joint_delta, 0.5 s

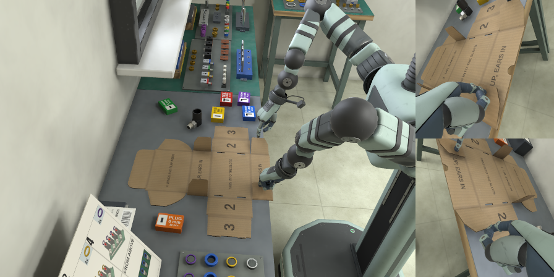R joints 128 46 42 132 46 10 -40, 391 -187 51, -22 -12 -97, 86 44 -25, 0, tips 27 65 79, 21 90 103, 5 34 54, -8 32 50. L joints 129 18 34 129 26 16 -23, 395 97 30, -20 9 -98, -86 46 22, 0, tips 27 -65 79, 23 -89 104, 4 -34 54, -8 -31 50. Torso joints 654. Base. Camera 585 909 936, 2 -76 -66, -100 -6 3

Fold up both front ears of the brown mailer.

R516414551501507465598500t500500500i511507496m500500500r500500500 L489486499486507477501500t500500500i503498498m500500500r500500500 T499 B500500500
